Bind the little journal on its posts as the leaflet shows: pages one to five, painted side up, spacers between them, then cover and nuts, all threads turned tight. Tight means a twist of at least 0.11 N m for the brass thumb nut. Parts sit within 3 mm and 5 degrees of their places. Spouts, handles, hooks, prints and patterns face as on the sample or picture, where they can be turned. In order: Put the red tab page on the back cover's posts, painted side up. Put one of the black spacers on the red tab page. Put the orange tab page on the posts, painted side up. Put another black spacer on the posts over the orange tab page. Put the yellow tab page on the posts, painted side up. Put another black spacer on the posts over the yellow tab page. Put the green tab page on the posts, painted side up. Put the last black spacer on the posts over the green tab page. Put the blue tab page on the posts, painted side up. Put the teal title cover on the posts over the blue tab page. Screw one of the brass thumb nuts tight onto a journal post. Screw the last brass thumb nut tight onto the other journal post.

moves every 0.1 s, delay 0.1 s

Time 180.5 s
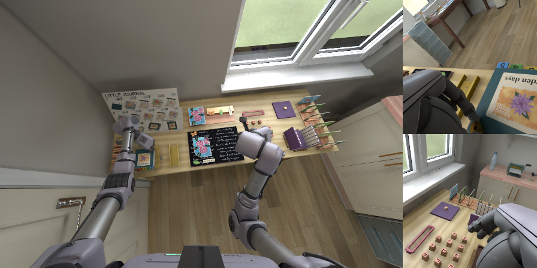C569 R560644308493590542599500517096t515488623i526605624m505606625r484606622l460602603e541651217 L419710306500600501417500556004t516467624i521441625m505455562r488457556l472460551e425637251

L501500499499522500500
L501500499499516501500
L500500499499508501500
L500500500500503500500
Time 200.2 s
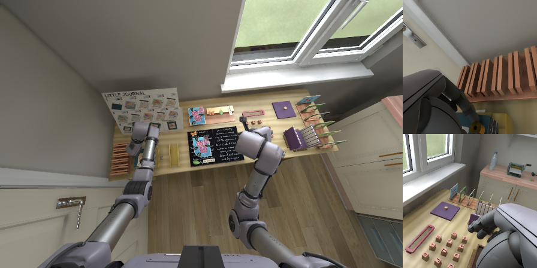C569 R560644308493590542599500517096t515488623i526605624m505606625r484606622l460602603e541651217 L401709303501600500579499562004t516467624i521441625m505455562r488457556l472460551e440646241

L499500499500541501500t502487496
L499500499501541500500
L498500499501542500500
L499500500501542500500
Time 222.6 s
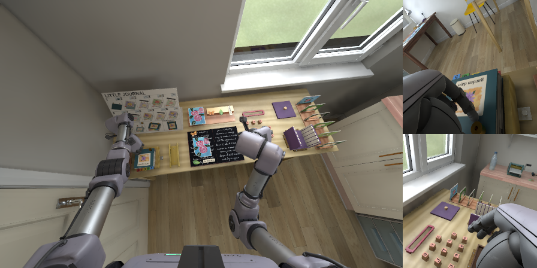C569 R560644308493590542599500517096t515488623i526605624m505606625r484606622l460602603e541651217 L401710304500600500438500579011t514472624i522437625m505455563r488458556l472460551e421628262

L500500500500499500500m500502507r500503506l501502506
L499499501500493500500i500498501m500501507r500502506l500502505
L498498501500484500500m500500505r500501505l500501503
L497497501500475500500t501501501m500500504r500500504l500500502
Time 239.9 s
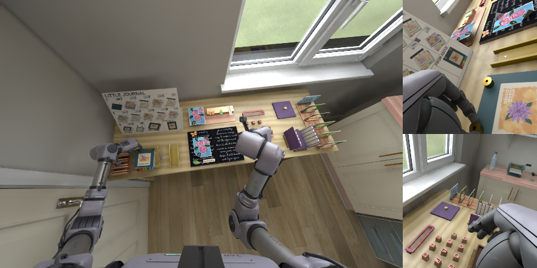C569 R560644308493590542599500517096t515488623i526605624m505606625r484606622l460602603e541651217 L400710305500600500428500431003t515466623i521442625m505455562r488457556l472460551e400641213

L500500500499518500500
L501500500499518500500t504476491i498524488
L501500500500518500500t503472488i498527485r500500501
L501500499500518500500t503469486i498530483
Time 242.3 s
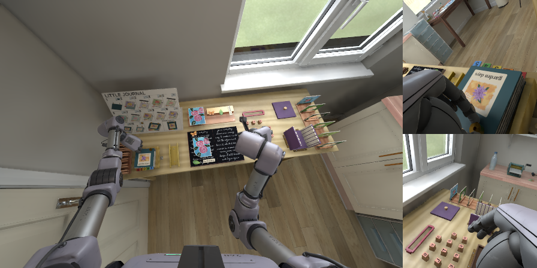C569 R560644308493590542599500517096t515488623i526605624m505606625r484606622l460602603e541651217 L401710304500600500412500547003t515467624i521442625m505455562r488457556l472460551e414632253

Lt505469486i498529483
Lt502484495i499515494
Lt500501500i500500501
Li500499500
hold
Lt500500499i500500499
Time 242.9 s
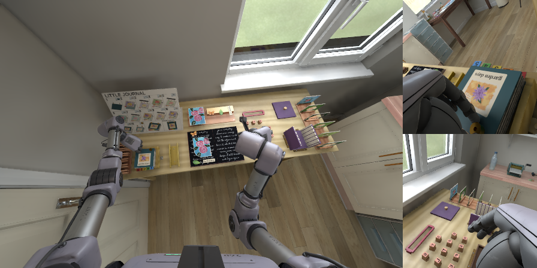C569 R560644308493590542599500517096t515488623i526605624m505606625r484606622l460602603e541651217 L401710304500600500412500547006t515469624i522441626m505455562r488457556l472460551e414632253

Lt500500499i500499500
Lt500504500i501495500m500500501r500501501l500500501
Lt500505500i501494500m500501505r500502505l500501504
Lm500502507r500501505
Lt500501500m500502508r500501505l500501504
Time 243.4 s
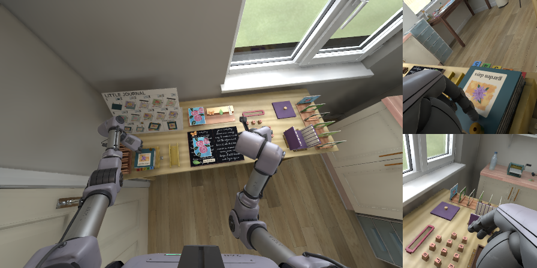C569 R560644308493590542599500517096t515488623i526605624m505606625r484606622l460602603e541651217 L401710304500600500412500547013t515473624i522435625m505456565r488458559l472461553e414632253

L500499501500496500500m500500506r500501505l500501504
L499498502500489500500m500500505r500501504l500501504
L498498502500479500500r500501503l500501504
L498498501500471500500
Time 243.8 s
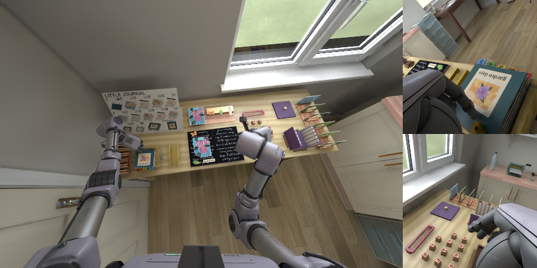C569 R560644308493590542599500517096t515488623i526605624m505606625r484606622l460602603e541651217 L401709305500600500407500537013t515473624i522434625m505457573r489460565l473462558e413633252

L498499500500463500500r500500501
L498500500500455500500r500500501
L498500499501450499500
L499499499501448499500
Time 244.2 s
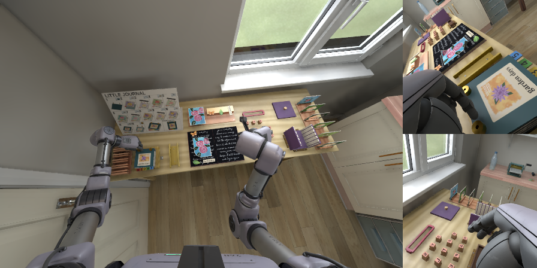C569 R560644308492590542598500517096t515488623i526605624m505606625r484606622l460602603e541652217 L400709305499600499402499479013t515473624i522434625m505457574r489460566l473462560e405638235

L499499499501448499500
L499500499501448500500
L499500499501449500500
L500500499502448500500
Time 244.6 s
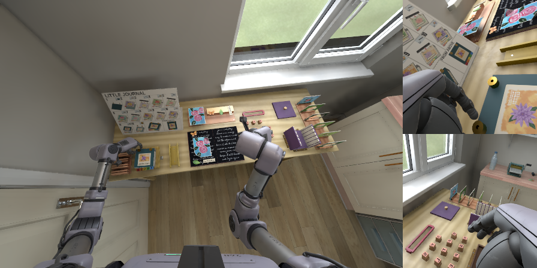C569 R560644308492590542599500517096t515488623i526605624m505606625r484606622l460602603e541651217 L400709305500600498445498417013t515473624i522434625m505457574r489460566l473462560e400641212

L500500499502449501500
L500500499501448501500
L501500499501449501500
L501500499500448501500
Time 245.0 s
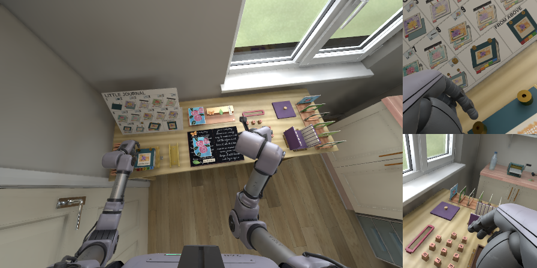C569 R560644308493590542599500517096t515488623i526605624m505606625r484606622l460602603e541651217 L399709304501600499517499401013t515473624i522434625m505457574r489460566l473462560e413648201

L501500499500448501500
L500500500500449502500
L501500500500448502500
L502500500499449501500
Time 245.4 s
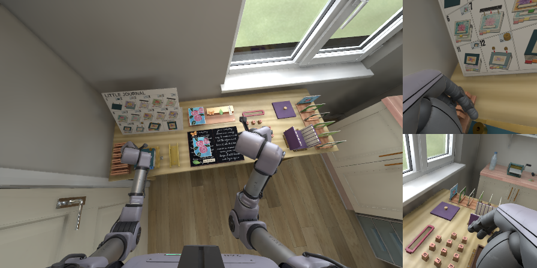C569 R560644308493590542599500517096t515488623i526605624m505606625r484606622l460602603e541651217 L400709303501600500581499441013t515473624i522434625m505457574r489460566l473462560e431653206

L502499500499449501500
L501499500499449501500
L502500500499449501500
L502500501499448501500
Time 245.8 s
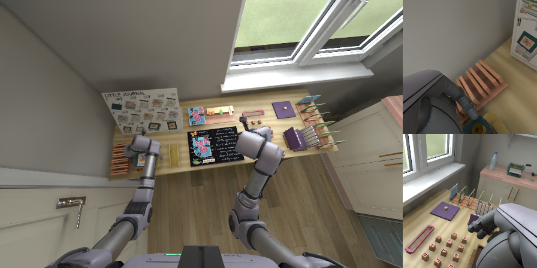C569 R560644308493590542599500517096t515488623i526605624m505606625r484606622l460602603e541651217 L400709303501600501599499513013t515473624i522434625m505457574r489460566l473462560e440652223

L502500501499452500500
L501500501499460500500
L501501500498469500500
L501501500499477500500
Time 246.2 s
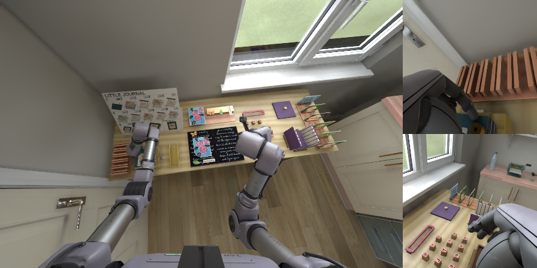C569 R560644308493590542599500517096t515488623i526605624m505606625r484606622l460602603e541651217 L401710303500600501571499571013t515473624i522434625m505457574r489460566l473462560e439645242

L500500500499486500500
hold
L500500501500499500500
hold
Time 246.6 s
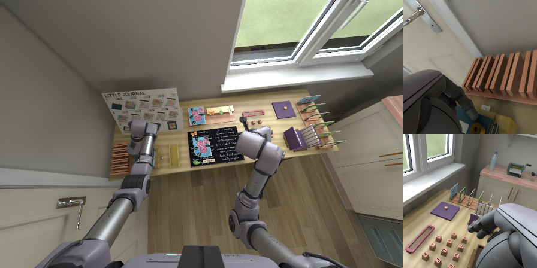C569 R560644308493590542599500517096t515488623i526605624m505606625r484606622l460602603e541651217 L401710304500600500557500582013t515473624i522434625m505457574r489460566l473462560e438642249

L500500500t500501500
Lt500498500i500503500
L500501500t500497500i500504500
L500501501i500504500
Lt500497500i500504500
Lt500497500i500504500
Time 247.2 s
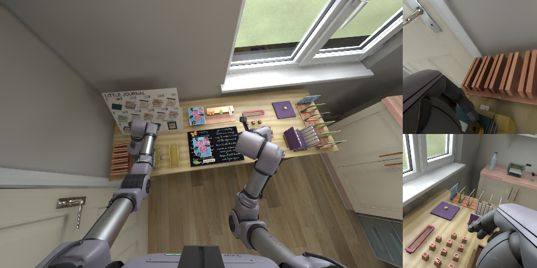C569 R560644308493590542599500517096t515488623i526605624m505606625r484606622l460602603e541651217 L401710304500600500557500582008t515471624i522438625m505457574r489460566l473462560e438641249

Li500505500
Lt500497501i500499500
Lt500501500i500502499
Lt500493498i499508497m500500499r500500499l500500499
L500500500500502500500t501483494i498520492m500500497r500500497l500500497
L500500500500505500500t503472488i498528486
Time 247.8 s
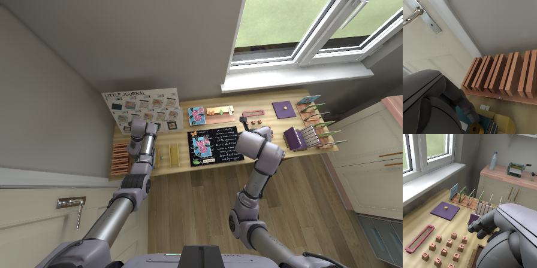C569 R560644308493590542599500517096t515488623i526605624m505606625r484606622l460602603e541651217 L401710304500600500557500582004t515468624i521441625m505457574r489460566l473462559e438641249

L500500499500510500500t504468485i497531483m500500497r500500497
L500500499500515500500t506467485m500500497r500500497l500500498
L500500499500520500500t506477491i498521490m500500497l500500498
L500501498500525500500t506476490i498522489m500500497r500500497l500500498
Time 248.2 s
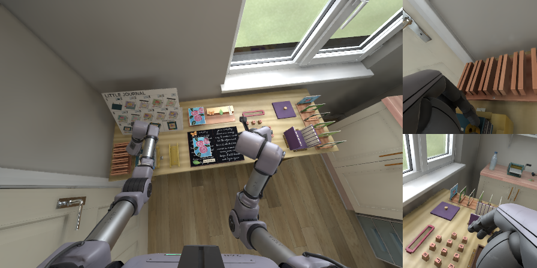C569 R560644308493590542599500517096t515488623i526605624m505606625r484606622l460602603e541651217 L401710304500600500571500571000t513466623i521445624m505457570r489460562l473462556e439643246

L499501498500530500500t506472488i498525486m500500497r500500497l500500498
L499500499500534500500t505469485i498529483m500500497l500499498
L500500498500531500500t504471487m500500497r500499497l500499498
L500502495500521500500t505478489i499518489m500500497l500499498
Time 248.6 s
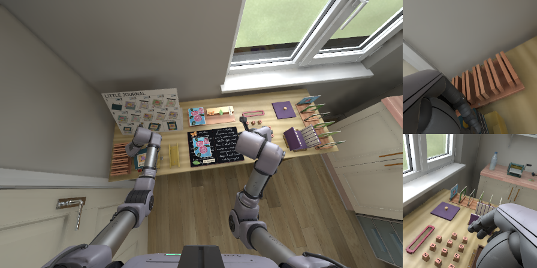C569 R560644308493590542599500517096t515488623i526605624m505606625r484606622l460602603e541652217 L401710304500600500594500533000t513455619i520457619m505457566r489460558l473462553e441649234

L499500500500515500500t507482491m500499498l500499498
L499500501500512500500t504512507i501486508m500500510r500501509l500501507
Lt504510507i501487508
Li501490507
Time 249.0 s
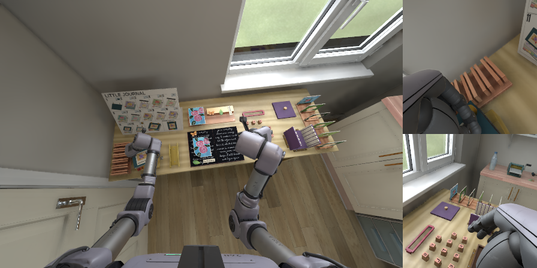C569 R560644308493590542599500517096t515488623i526605624m505606625r484606622l460602603e541651217 L400710303500600499599500512000t510453620i520457621m505457569r489460561l473462555e440651227

Lt504504503i500495503
L500500500t504503503i500495503
L500494500t504507502i501491503
L500487500t503515502i502484504
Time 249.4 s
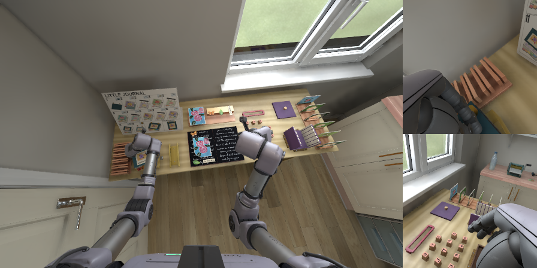C569 R560644308493590542599500517096t515488623i526605624m505606625r484606622l460602603e541651217 L400709303500600500599500512000t510453623i520455624m505457574r489460566l473462560e440651226

L495486500500497500500t502521501i502478502
L489491500500494500500t501522502i502477503
L485495500500491500500t501512500i501488500
L483499499500490500500t502505500
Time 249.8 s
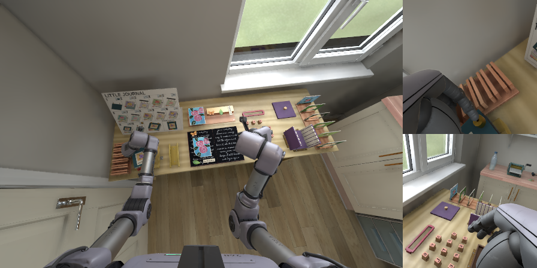C569 R560644308493590542599500517096t515488623i526605624m505606625r484606622l460602603e541651217 L397705303500600500598500518013t512473624i522434626m505457574r489460566l473462560e438651227

L488500499500493500500
Li500500499
L500501500500499500500
Lt501499501i500501500
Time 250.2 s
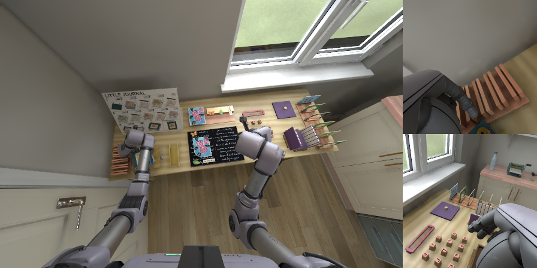C569 R560644308493590542599500517096t515488623i526605624m505606625r484606622l460602603e541651217 L393705303500600500597500526016t514476624i522432626m505457574r489460566l473462560e435650229

L500500500t501500500
L500503499t501499500i500501500
L501508499500500501500t500499500i500501500
L501509499i500501500
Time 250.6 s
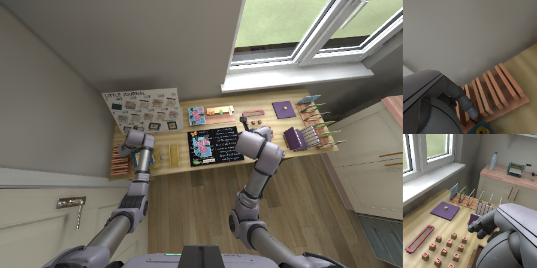C569 R560644308493590542599500517096t515488623i526605624m505606625r484606622l460602603e541651217 L393706303500600500596500526015t515475624i522433626m505457574r489460566l473462560e435650229

L501508500t500499500
L499505500
L499504500
hold
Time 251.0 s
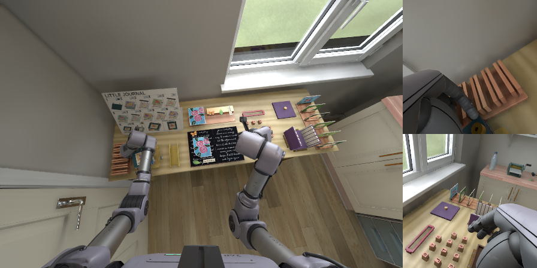C569 R560644308493590542599500517096t515488623i526605624m505606625r484606622l460602603e541651217 L393709303499600500596501526014t515474624i522433626m505457574r489460566l473462560e436650230

hold
Li500502500
Lt500496500i500505500
Li499506500
Lt500496500i500506500
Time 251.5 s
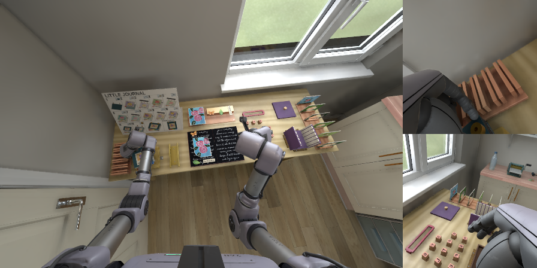C569 R560644308493590542599500517096t515488623i526605624m505606625r484606622l460602603e541651217 L393709303499600500596501526012t515473624i522435626m505457574r489460566l473462560e436650230

Lt500496500i500506500
Lt500501500i499506500
Lt500499500i500503499
Lt501493498i500507497m500500499r500500499l500500499
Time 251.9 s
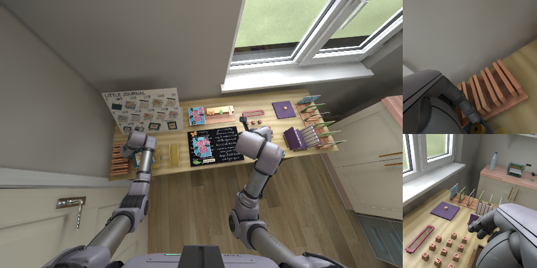C569 R560644308493590542599500517096t515488623i526605624m505606625r484606622l460602603e541651217 L393709303499600500596501526007t515470625i521441627m505457574r489460566l473462560e436650230

Lt501486496i499511495m500500497r500500497l500500497
Lt502484495i499513494
Li499513495m500500497r500500497
L501500500500501500500i499514495m500500497r500500497l500500498
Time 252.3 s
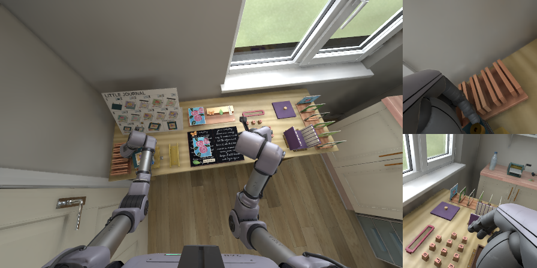C569 R560644308493590542599500517096t515488623i526605624m505606625r484606622l460602603e541651217 L393709303499600500596501526005t515469624i521442625m505457572r489460563l473462557e436650230

L502500501500502500500t502486496m500500497l500500498
L503500500500503500500m500500497r500500497l500500498
L504500500500505500500m500500497r500499497l500500498
L505500500500506500500
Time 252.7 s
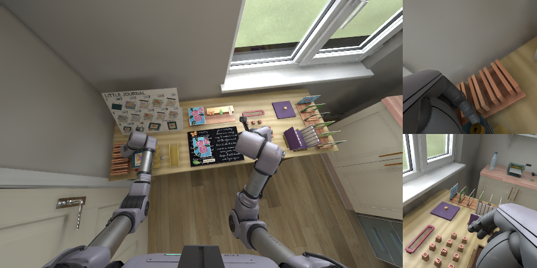C569 R560644308493590542599500517096t515488623i526605624m505606625r484606622l460602603e541651217 L394709303499600500597501523004t514469624i521443625m505457568r489460560l473462555e436650229

L506500501500507500500t504486496m500500497r500499498l500499498
L507500501500508500500
L507500500500508500500m500500497r500499498l500499498
L507500500500508499500
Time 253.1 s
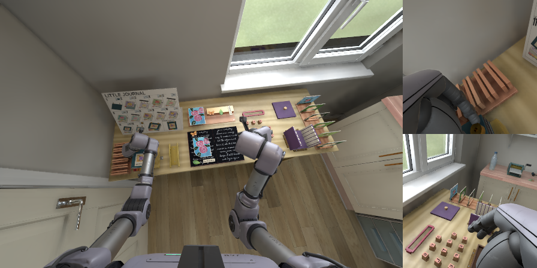C569 R560644308493590542599500517096t515488623i526605624m505606625r484606622l460602603e541651217 L397709303499600500599501512004t514469624i521443626m505457565r488459557l473461553e438651226

L506500501500507499500
L504500500500505500500m500498499r500499499l500499499
L503500499500504500500
L502501499
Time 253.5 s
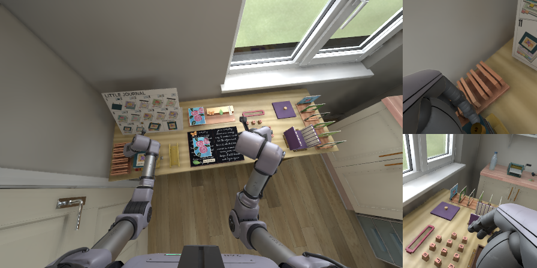C569 R560644308493590542599500517096t515488623i526605624m505606625r484606622l460602603e541651217 L399709303500600500600500503005t515469624i521443626m505456563r488457556l472461551e439652224

L502501500500501500500
L501502500500501500500
hold
L500502499
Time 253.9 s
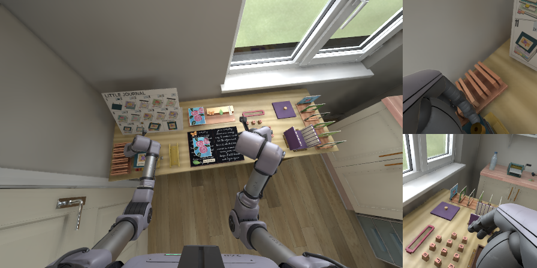C569 R560644308493590542599500517096t515488623i526605624m505606625r484606622l460602603e541651217 L399709303499600500600501501005t515469624i521443626m505455563r488457555l472460551e439652223

hold
hold
L501501500500499500500
L501500500500497500500
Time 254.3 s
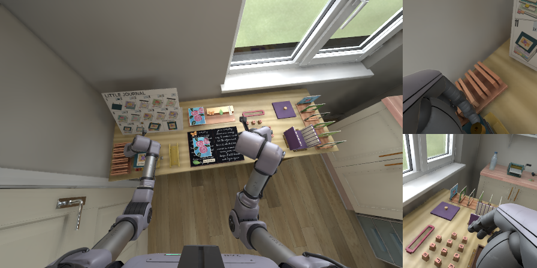C569 R560644308493590542599500517096t515488623i526605624m505606625r484606622l460602603e541651217 L399710303499600500600501501005t515469624i521443626m505455563r488457555l472460551e439652223

L502500500500494500500
L502500500500493500500
L502500500500493500500
L501500499500493500500
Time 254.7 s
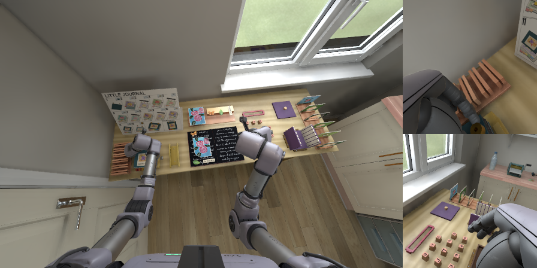C569 R560644308493590542599500517096t515488623i526605624m505606625r484606622l460602603e541651217 L400709303499600500600501510005t515469624i521443626m505455563r488457555l472460551e440651225

L501501500
hold
hold
L500500500500501500500
hold
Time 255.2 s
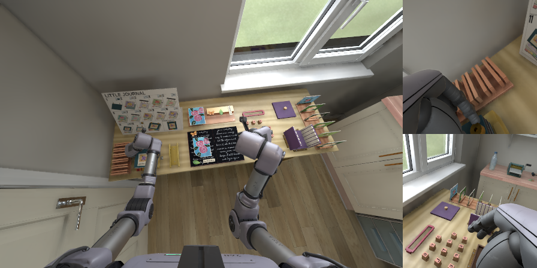C569 R560644308493590542599500517096t515488623i526605624m505606625r484606622l460602603e541651217 L400710303499600500599501514005t514469624i521443626m505455563r488457555l472460551e441651227

L499500500500501500500
hold
hold
L500500500
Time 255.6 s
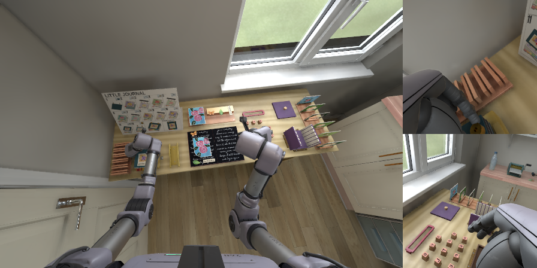C569 R560644308493590542599500517096t515488623i526605624m505606625r484606622l460602603e541651217 L400710303499600500599501513005t514469624i521443626m505455563r488457555l472460551e440651227

Lt504478492i498521489m500501501r500500501l500500501
L500500500500500499500t506469487i498530483
L500500500500501499500t506468486
L500500500500504500500t506467486i497530483l500500499
L500500499500507500500m500499499
L500500500500509500500r500500499
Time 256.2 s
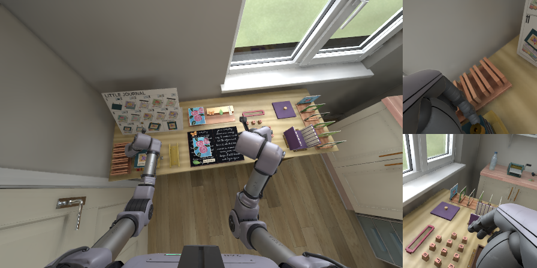C569 R560644308493590542599500517096t515488623i526605624m505606625r484606622l460602603e541651217 L400710303500600500599500511004t514468624i521444625m505456563r488457556l472460552e440651226

L500500500500511500500
L500500500500513500500
L499500500500513500500
L500500500500512500500
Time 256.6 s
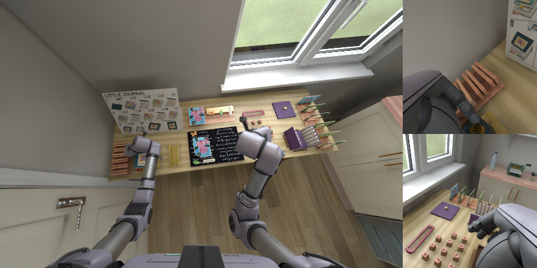C569 R560644308493590542599500517096t515488623i526605624m505606625r484606622l460602603e541651217 L400710304500600500600500495004t514468624i521443625m505455562r488457555l472460551e440652222

L500500500500511500500
L499500499500509500500
L499500499500506500500
L500500500500503500500
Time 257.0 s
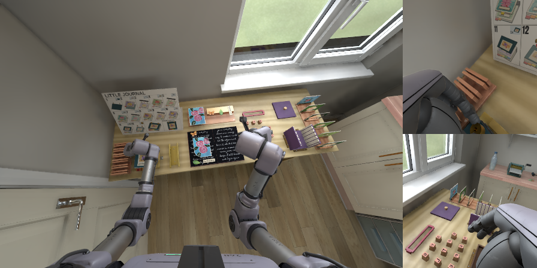C569 R560644308493590542599500517096t515488623i526605624m505606625r484606622l460602603e541651217 L400710304500600500598500479004t514468624i521443625m505455562r488457555l472460551e438653218

hold
hold
Lt508468485
L500500500500502500500
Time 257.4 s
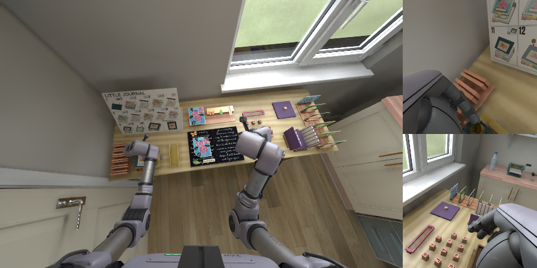C569 R560644308493590542599500517096t515488623i526605624m505606625r484606622l460602603e541651217 L400710304500600500597500477004t514468624i521443625m505455562r488457555l472460551e438653217

L500500500500505500500
L500500500500508500500
L500500500500512500500
L499500500500516500500
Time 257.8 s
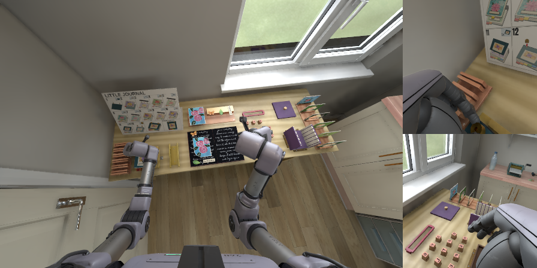C569 R560644308493590542599500517096t515488623i526605624m505606625r484606622l460602603e541651217 L400710304500600500595500469004t516468624i521443625m505455562r488457555l472460551e438653216

L499500500500521500500
L500500501500524499500
L500500501500526499500t504468485
L500500501500527500500
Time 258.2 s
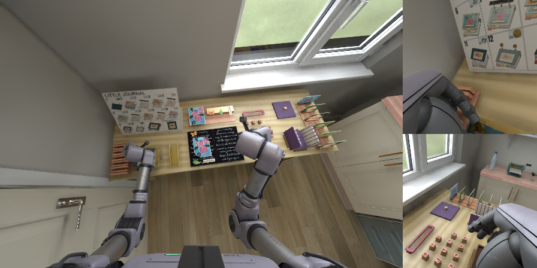C569 R560644308493590542599500517096t515488623i526605624m505606625r484606622l460602603e541651217 L400710304500600500580500441004t517468624i521443625m505455562r488457555l472460551e434653210

L500500500500529500500
L500500500501528500500
L500500500500527499500
L500500500500525499500
